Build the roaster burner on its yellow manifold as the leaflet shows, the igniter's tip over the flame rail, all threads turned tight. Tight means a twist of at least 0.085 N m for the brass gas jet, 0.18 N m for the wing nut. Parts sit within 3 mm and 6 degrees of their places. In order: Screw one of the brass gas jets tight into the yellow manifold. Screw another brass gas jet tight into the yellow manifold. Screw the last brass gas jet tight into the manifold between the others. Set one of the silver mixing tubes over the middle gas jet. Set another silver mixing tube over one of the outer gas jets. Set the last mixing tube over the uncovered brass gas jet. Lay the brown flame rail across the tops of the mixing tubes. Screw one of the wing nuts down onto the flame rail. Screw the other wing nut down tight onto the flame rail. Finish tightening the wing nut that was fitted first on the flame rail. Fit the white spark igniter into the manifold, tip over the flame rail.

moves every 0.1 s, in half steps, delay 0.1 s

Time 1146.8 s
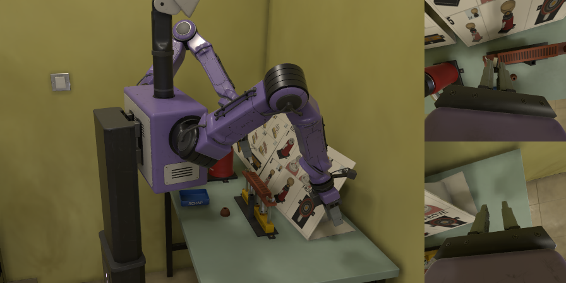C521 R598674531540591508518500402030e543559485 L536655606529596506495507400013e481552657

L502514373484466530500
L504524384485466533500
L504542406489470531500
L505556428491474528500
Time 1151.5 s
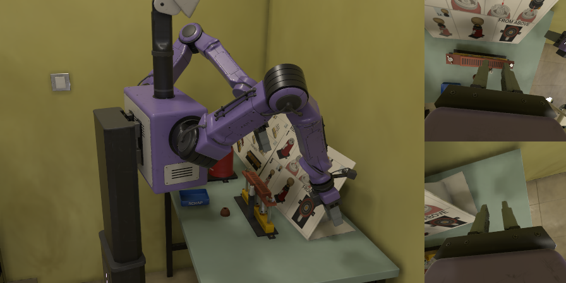C521 R598674531540591508518500402030e543559485 L550638590535593488520481404030e484554657

L519468518
hold
hold
L500498500
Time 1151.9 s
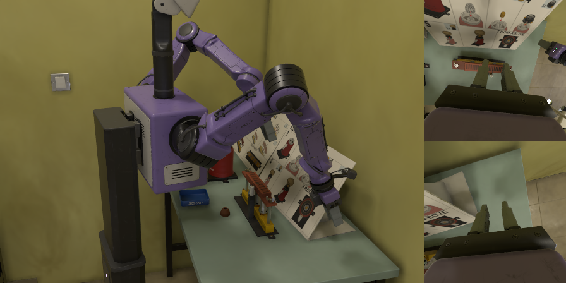C521 R598674531540591508518500402030e543559485 L554632593537592489519481404030e481554659

hold
hold
hold
hold
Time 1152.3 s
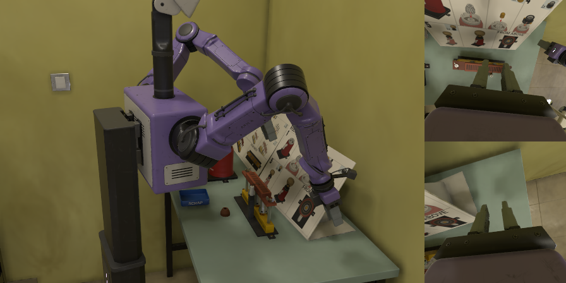C521 R598674531540591508518500402030e543559485 L554631593537592489519481404030e481554659

hold
hold
hold
hold
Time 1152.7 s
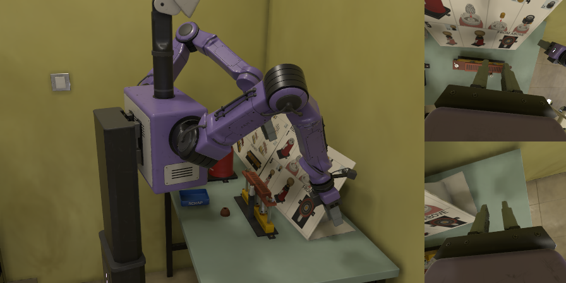C521 R598674531540591508518500402030e543559485 L554631593537592489519481404030e481554659

done
